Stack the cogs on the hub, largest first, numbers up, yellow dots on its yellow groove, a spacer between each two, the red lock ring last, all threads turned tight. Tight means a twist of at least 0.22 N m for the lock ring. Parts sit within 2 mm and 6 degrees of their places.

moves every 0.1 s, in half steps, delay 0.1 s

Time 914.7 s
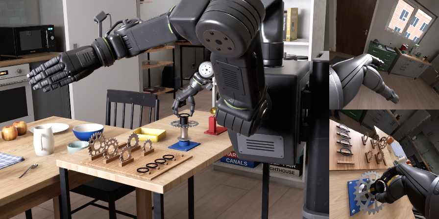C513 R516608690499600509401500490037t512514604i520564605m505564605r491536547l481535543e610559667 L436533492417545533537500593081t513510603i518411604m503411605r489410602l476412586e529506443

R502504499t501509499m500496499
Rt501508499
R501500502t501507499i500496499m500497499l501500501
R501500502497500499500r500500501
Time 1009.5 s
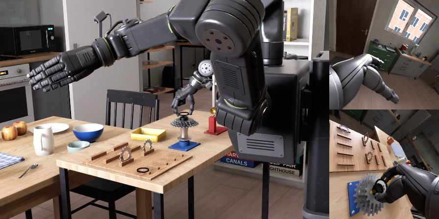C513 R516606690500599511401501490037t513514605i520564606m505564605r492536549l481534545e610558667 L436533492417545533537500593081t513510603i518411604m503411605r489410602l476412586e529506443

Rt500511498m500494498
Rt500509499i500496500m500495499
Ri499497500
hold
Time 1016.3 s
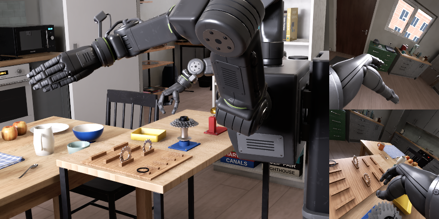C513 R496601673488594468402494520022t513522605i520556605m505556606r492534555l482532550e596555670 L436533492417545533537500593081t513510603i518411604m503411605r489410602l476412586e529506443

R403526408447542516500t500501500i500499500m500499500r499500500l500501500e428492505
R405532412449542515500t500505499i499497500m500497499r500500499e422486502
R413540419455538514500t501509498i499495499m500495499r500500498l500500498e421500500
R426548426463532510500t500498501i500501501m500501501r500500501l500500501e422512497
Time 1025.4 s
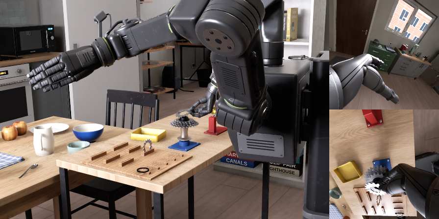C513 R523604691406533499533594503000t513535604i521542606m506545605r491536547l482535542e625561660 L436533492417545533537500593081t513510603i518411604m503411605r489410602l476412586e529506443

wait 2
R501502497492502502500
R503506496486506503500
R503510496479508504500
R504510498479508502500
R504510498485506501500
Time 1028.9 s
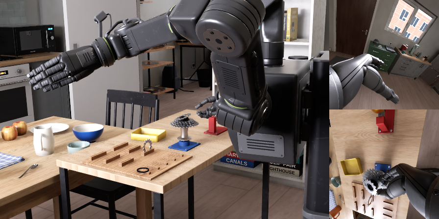C513 R531604691406527479519591536022t512522605i520557606m505557605r491534555l482533549e633563654 L436533492417545533537500593081t513510603i518411604m503411605r489410602l476412586e529506443

R500490504560450512500t500486500i500514500m500514500l500500501
R502490504560450512500t500490499i500509499
R500490504561450514500
R499490503561450514500l500499501
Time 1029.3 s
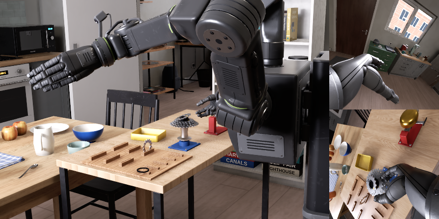C513 R532602691413532462497573568050t512508604i520571605m505571605r491534556l482533550e635565652 L436533492417544533537500593081t513510603i518411604m503411605r489410602l476412586e529506443

R499490503561450514500
R499490503560450512500e500526496
R501490502560450512500e496530497
R498488501560450512500e495532498
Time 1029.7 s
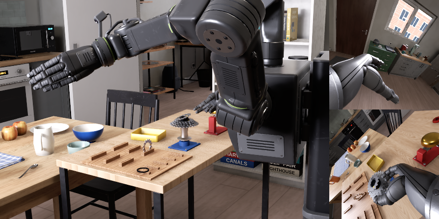C513 R531601692424542450469544584051t512507604i520571605m505571605r491534556l482533550e635569652 L436533492417544533537500593081t513510603i518411604m503411605r489410602l476412586e529506443

R500488500561450514500
R498488501560448512500
R496490500561448509500
R487492497559448501500
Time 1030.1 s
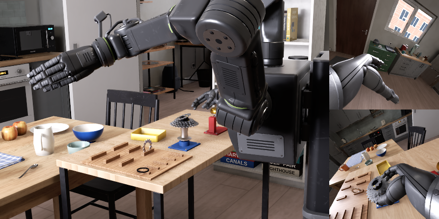C513 R532600692437556446441511580051t512507604i520571605m505571605r491534556l482533550e633573652 L436533492417544533537500593081t513510603i518411604m503411605r489410602l476412586e529506443

R478492496558446495500
R470494495556446487500
R463494494554446483500
R462496492554446479500
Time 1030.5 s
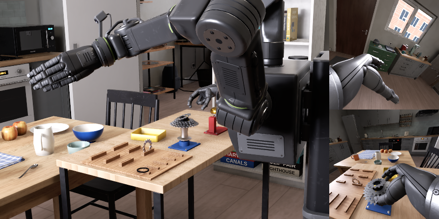C513 R528600692454574450421492561051t512507604i520571605m505571605r491534556l482533550e629572656 L436533492417544533537500593081t513510603i518411604m503411605r489410602l476412586e529506443

R461498491554446479500
R463498490554446479500
R462498488554446479500
R463498490554448479500
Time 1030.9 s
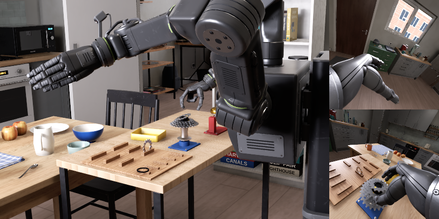C513 R522600691479592466405489529051t512507604i520571605m505571605r491534556l482533550e619565663 L436533492417545533537500593081t513510603i518411604m503411605r489410602l476412586e529506443

R464498487554448479500
R469500489547454482500
R477500490538462487500
R486500494523476493500
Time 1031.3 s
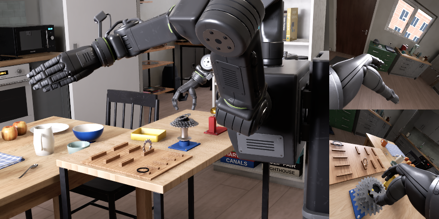C513 R517601690497600492400497497051t512507604i520571605m505571605r491534556l482533550e610558667 L436533492417545533537500593081t513510603i518411604m503411605r489410602l476412586e529506443

hold
R499498498504498498500
hold
hold
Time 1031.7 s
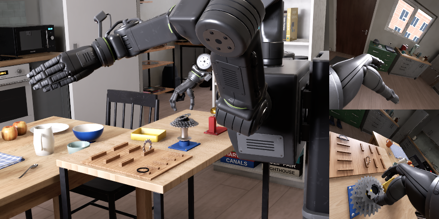C513 R515601690500600500401500489051t512507604i520571605m505571605r491534556l482533550e607556668 L436533492417544533537500593081t513510603i518411604m503411605r489410602l476412586e529506443

hold
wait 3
R497506499501504493500
R492514497502508486500
R486522498501510479500
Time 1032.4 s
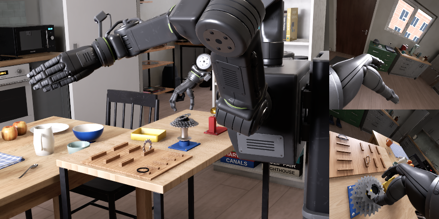C513 R515602690504600500400504491051t512507604i520571605m505571605r491534556l482533550e605555668 L436533492417544533537500593081t513510603i518411604m503411605r489410602l476412586e529506443

R486524498501510479500
R490524498502508486500
R499520498
R504514498
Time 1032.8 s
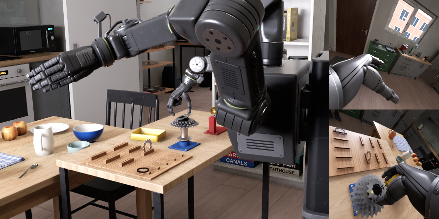C513 R513606690513599500401513496051t512507604i520571605m505571605r491534556l482533550e600553669 L436533492417545533537500593081t513510603i518411604m503411605r489410602l476412586e529506443

hold
R504504498
R504502498
R504502498
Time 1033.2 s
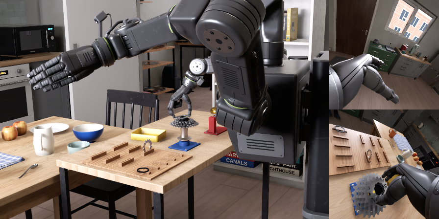C513 R514608690513599500401513497051t512507604i520571605m505571605r491534556l482533550e601554669 L436533492417545533537500593081t513510603i518411604m503411605r489410602l476412586e529506443

R506502499
hold
R506504499
hold
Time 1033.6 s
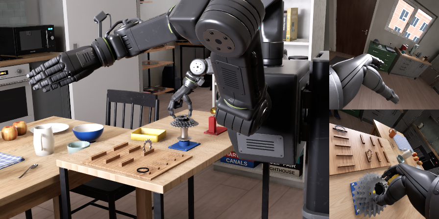C513 R514608690513599500401513497051t512508604i520571605m505571605r491534556l482533550e601554669 L436533492417544533537500593081t513510603i518411604m503411605r489410602l476412586e529506443

R504504500500502500500t501500501
R506504499500504500500
hold
R506504499i500500501
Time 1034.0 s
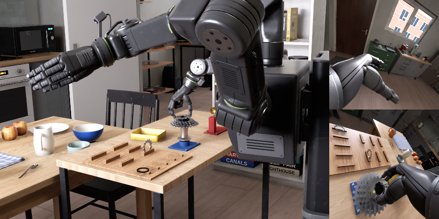C513 R514608690513599500401513498051t512508605i520571605m505571605r491534556l482533550e601554669 L436533492417544533537500593081t513510603i518411604m503411605r489410602l476412586e529506443

R506504499
R506506499
hold
R504508500t500504500i500497500m500497500r500500499l501500499
R502510499t500506499m500496499r500500498l501500498
R500508500r500500497
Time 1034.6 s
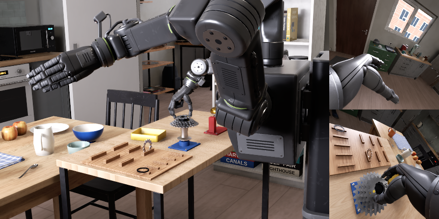C513 R515608690513599500401513498050t513509605i520572606m505572605r491534555l482533550e602554669 L436533491417544533537500593081t513510603i518411604m503411605r489410602l476412586e529506443

R498504501i499496500m500496500l500500498
R500488500t501507500i499496500m500495500r500500498l500500498
R500474500i500495500m500495500r500500498
R502474499t500501500i500499499m500499500r500500498l501501498
